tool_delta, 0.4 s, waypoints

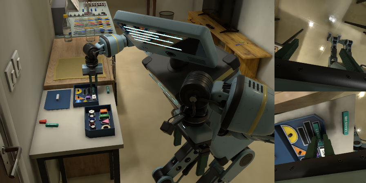R -248 803 1411, 0 100 0, 98 0 18, 17. L 140 546 569, 0 100 0, -37 0 93, 110. Base. Camera 1641, 0 52 86, 100 0 0

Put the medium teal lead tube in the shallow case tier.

R511565496500500501512 L500500500 B500500500
